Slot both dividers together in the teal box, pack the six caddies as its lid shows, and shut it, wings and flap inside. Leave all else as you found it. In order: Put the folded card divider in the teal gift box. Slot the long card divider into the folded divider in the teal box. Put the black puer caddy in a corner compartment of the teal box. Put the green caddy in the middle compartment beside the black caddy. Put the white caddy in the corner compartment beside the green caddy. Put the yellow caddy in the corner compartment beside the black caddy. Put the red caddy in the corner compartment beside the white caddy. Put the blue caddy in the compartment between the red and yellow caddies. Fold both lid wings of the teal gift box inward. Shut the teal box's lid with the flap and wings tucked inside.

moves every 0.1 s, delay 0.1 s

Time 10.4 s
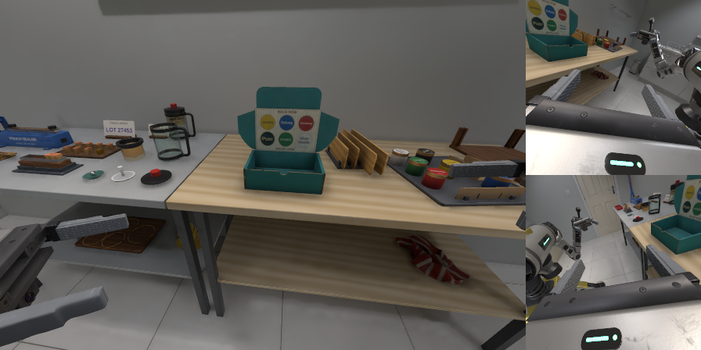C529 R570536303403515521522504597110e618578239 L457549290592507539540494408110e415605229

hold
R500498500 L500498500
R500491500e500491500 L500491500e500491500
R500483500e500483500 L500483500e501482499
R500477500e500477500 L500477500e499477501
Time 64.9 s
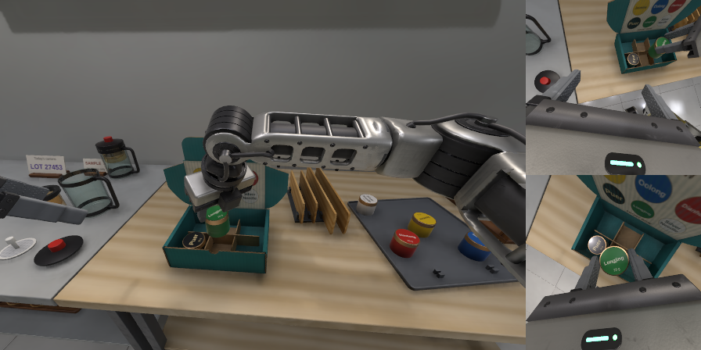C529 R474571332472589536579500561051e561526306 L423548310529577557589500454110e372550234

R499501500
R500501500
hold
hold
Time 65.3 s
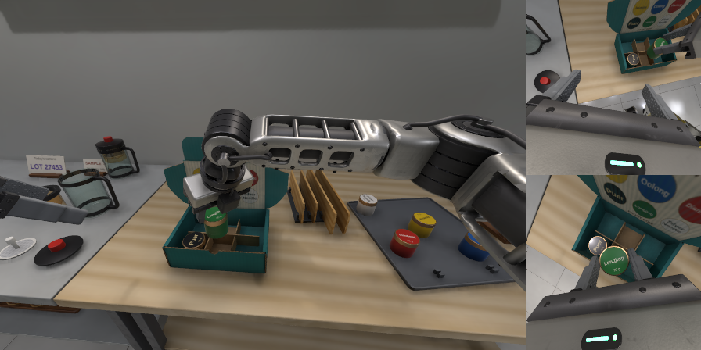C529 R474572332472589536579501561051e561527306 L423548310529577557589500454110e372550234

hold
R500509501
R500519502
R500524502
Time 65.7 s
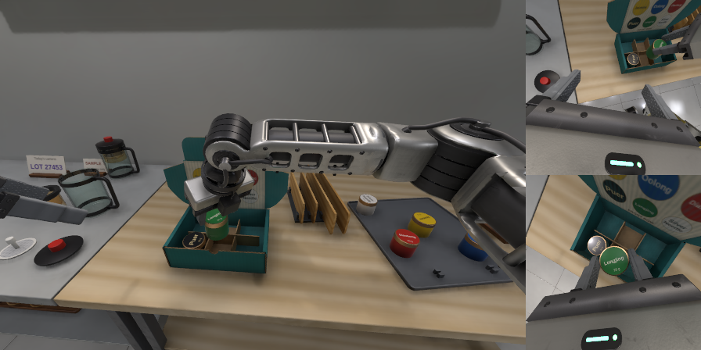C529 R474574333472589536579501561051e561527307 L423548310529577557589500454110e372550234

R500523501
R500521500
R500518500
R500516499
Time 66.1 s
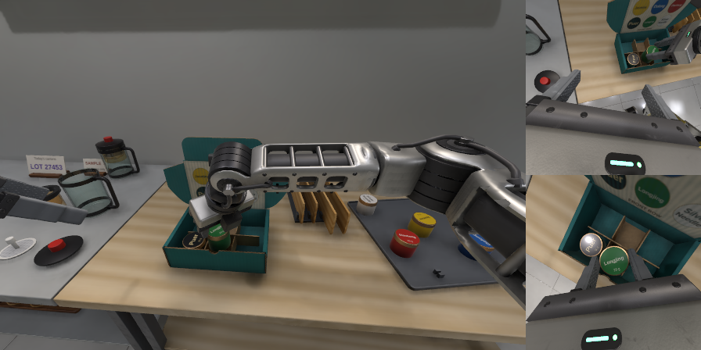C529 R474584333472589536579501561051e561533307 L423548310529577557589500454110e372550234

R500516500
R500516500
R500514500
hold
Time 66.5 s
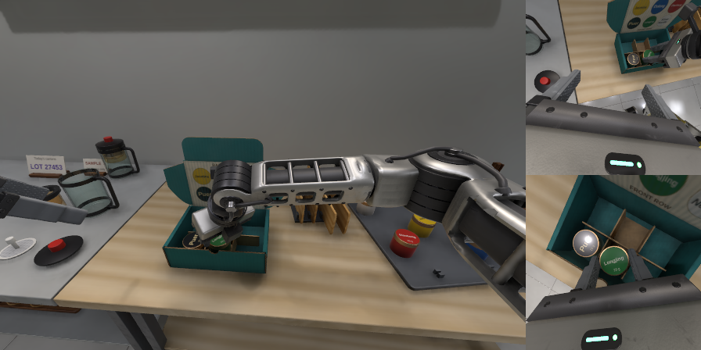C529 R474590333472589536579501561051e561536307 L423548310529577557589500454110e372550234

R500502500500500500505
R500500500
hold
hold
R500490500
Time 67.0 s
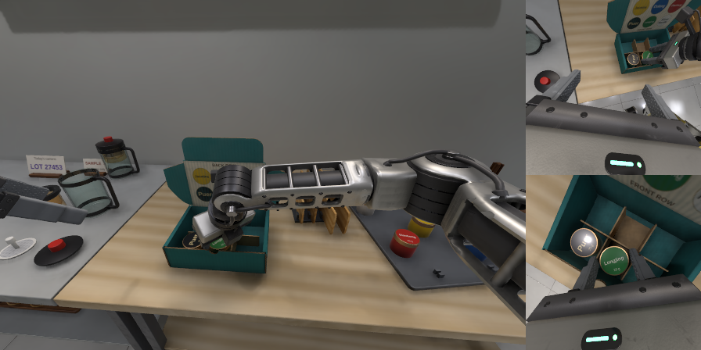C529 R474592333472589536579501561056e561538307 L423548310529577557589500454110e372550234

R500479500
R503466500e502479499
R508459500500500500503
R525468501500502499500
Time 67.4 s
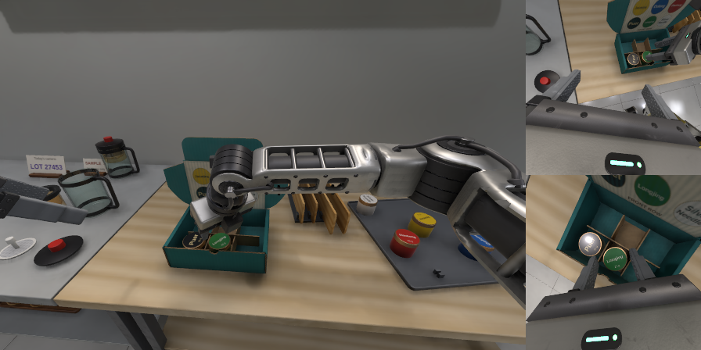C529 R474581333472589536579501561057e562533307 L423548310529577557589500454110e372550234

R542482502499503499503
R552493503499503500500
R554498503499503500503
R554501503499504500500
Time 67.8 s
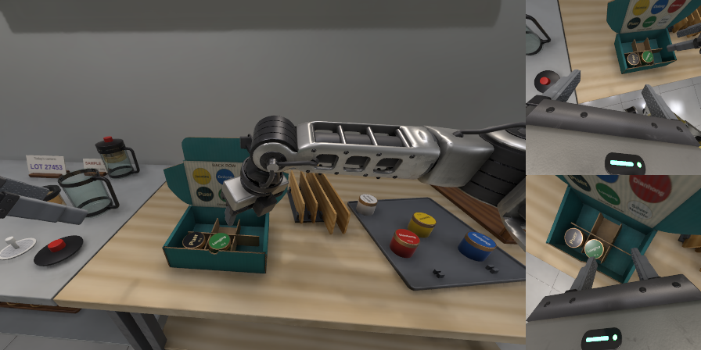C529 R492574334473589536582501558065e576528304 L423548310529577557589500454110e372550234

R554501504499504499503
R554501507499505499500e542499477
R553500510499506499500e538500476
R552500514499507499500e532503477
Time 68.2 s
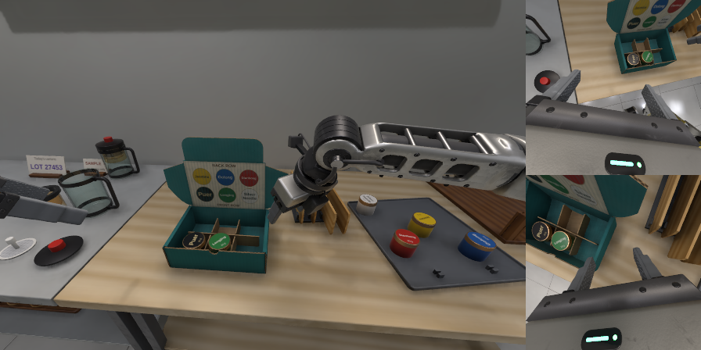C529 R516574336476590537585501552068e595530295 L423548310529577557589500454110e372551234

R551501517498509499500e526504479
R550501522498510499500e520501482
R548500525498511499503
R546500528499512499500
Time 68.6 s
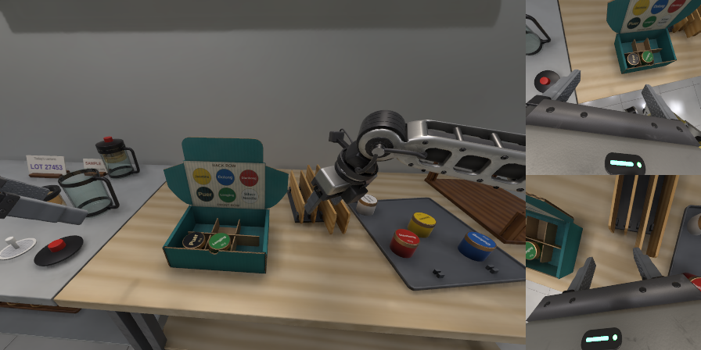C529 R538575344482591538591501540068e607531286 L423548310529577557589500454110e372551235

R545500531498513499500
R544500532498513499500
R543500533498513499500
R543500533498513499500
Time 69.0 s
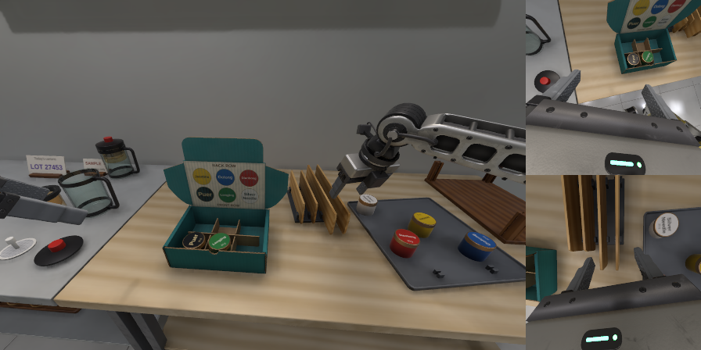C529 R555575356489592537597501525071e610531283 L423548310529577557589500454110e372551234

R543501532498513499500
R542505529499511499500
R539508525500508499500
R531509518500505499500
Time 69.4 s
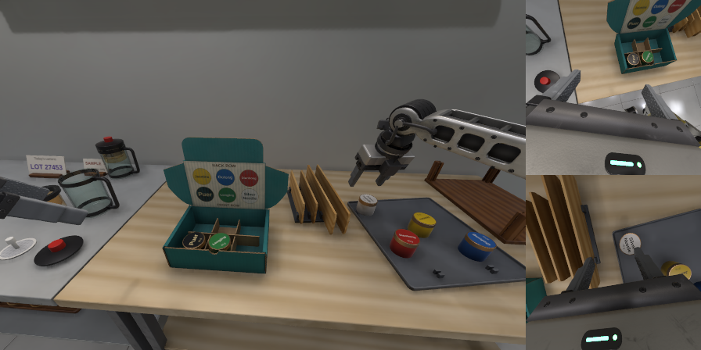C529 R575576371497593536600501505071e608532286 L423548310529577557589500454110e372551234

R520508511
R509505505
R503502501
hold
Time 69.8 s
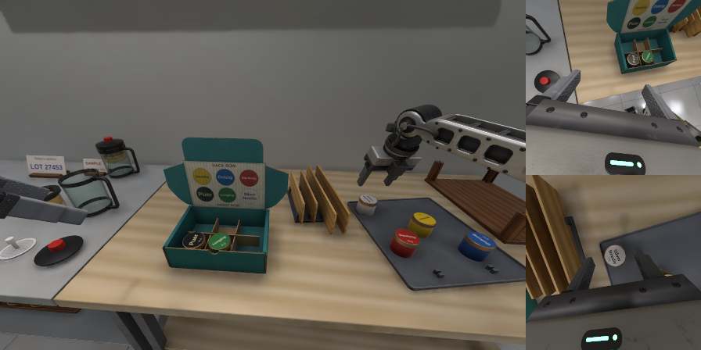C529 R583579375499593536600500502071e607534287 L423548310529577557589500454110e372551234

hold
hold
R499510500
R499520501500501500500
R499526501
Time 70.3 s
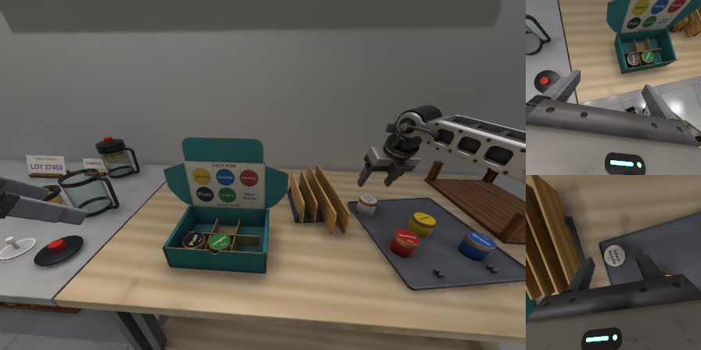C529 R583580375499593536600500502071e607534287 L423548310529577557589500454110e372551235

R499525501
R500521500
R500515500
R500508500
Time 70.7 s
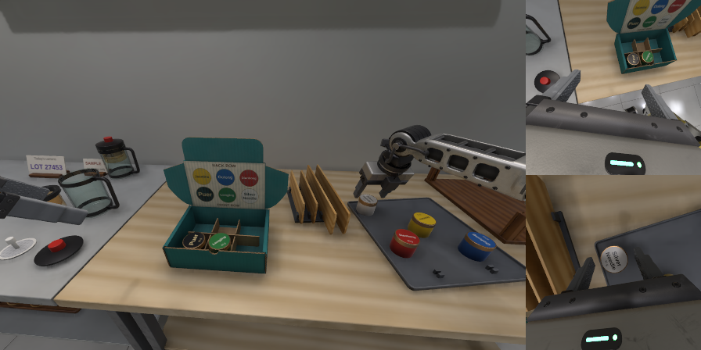C529 R583590375499593536600500502071e607538287 L423548310529577557589500454110e372551234

hold
hold
R500500500500500500492
hold
